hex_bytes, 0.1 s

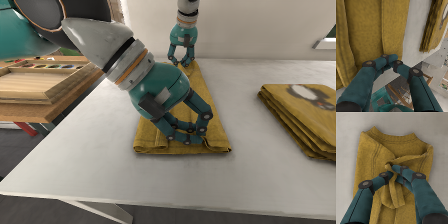R 43 173 485, -7 93 35, 99 2 16, 0, tips 0 -4 145, 12 8 148, -12 11 143. L 60 178 141, 66 75 -3, 75 -66 -5, 0, tips 0 0 145, 12 4 143, -12 -7 146. Base. Head 3 42. Camera 214, 0 67 74, 100 0 0

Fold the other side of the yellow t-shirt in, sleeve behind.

8057EA7FC80C80F805FFF8008008008008008008008008008007EF7EF8208017FFFFF800800800800800800800800800800800800800800
